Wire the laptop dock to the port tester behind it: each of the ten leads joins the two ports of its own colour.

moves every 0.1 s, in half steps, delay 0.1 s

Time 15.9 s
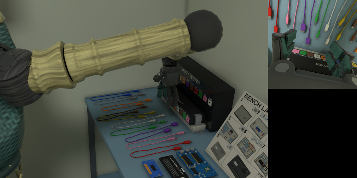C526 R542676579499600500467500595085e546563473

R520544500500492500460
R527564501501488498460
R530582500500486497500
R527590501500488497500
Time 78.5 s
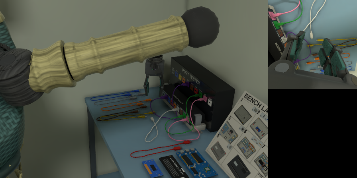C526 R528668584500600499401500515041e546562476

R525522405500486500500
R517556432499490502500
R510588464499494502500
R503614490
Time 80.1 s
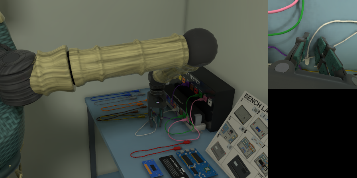C526 R530705581499600499400499493025e547579485

R491506531501498498500
R495504516
R498500506
R499498502502500501500
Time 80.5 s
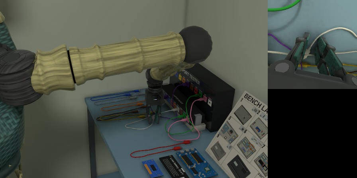C526 R528707588500600499401500490025e546580492

hold
hold
R499500502500508500500
R499500502500516500500
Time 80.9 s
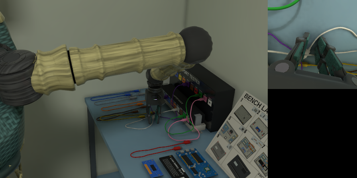C526 R528706588499600499401499490025e546580492

R499498502500520500500
R498498503500524500500
R500498510500522500500
R501500518498516499500
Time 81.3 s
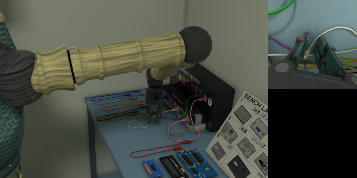C526 R528706589499600499400499505025e546580493

R501500521498510499500
R501500518500506500500
R501500511
hold
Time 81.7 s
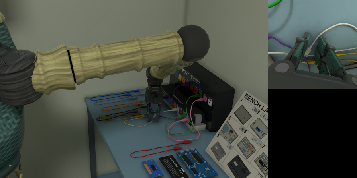C526 R528706593500600499401500514025e545580496

hold
hold
R500498503500508500500
R501498506500518500500
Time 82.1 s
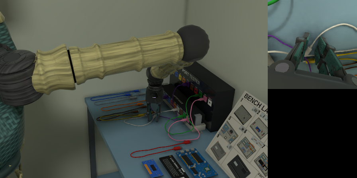C526 R529707593500600499401500514025e544580497

R501500508500524500500
R503500510500526500500
R501498508501524498500
R502498507501520498500
